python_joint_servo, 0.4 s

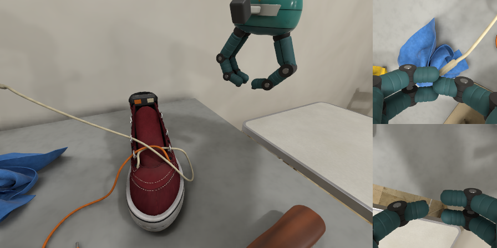R joints 86 63 -70 108 88 -85 28, 464 -191 967, 9 0 -100, 82 57 8, 12, tips 0 -15 129, 12 14 130, -12 14 130. L joints 131 58 -125 115 98 -59 106, 457 202 994, 22 17 -96, -80 -54 -28, 0, tips 0 7 128, 12 -4 130, -12 -3 130. Torso joints 481. Base. Head -12 30. Camera 197 -19 1060, 85 -18 -50, -21 -98 0
right.servo_j([1.498, 1.103, -1.217, 1.880, 1.539, -1.492, 0.493])
right.gripper.move(0.012)
right.move_thumb(0.000, -0.015, 0.129)
right.move_index(0.012, 0.014, 0.130)
right.move_middle(-0.012, 0.014, 0.130)
left.servo_j([2.288, 1.019, -2.175, 2.009, 1.702, -1.026, 1.857])
left.gripper.move(0.000)
left.move_thumb(0.000, 0.007, 0.128)
left.move_index(0.012, -0.004, 0.130)
left.move_middle(-0.012, -0.003, 0.130)
torso.move(0.481)
base.move(0.000, 0.000, 0.000)
head.move(-0.209, 0.526)

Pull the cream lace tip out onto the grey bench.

right.servo_j([1.495, 1.102, -1.218, 1.879, 1.538, -1.491, 0.492])
left.servo_j([2.379, 1.199, -2.178, 2.173, 1.525, -1.173, 2.010])
left.move_thumb(0.000, 0.005, 0.127)
left.move_index(0.012, -0.002, 0.129)
left.move_middle(-0.012, -0.002, 0.129)
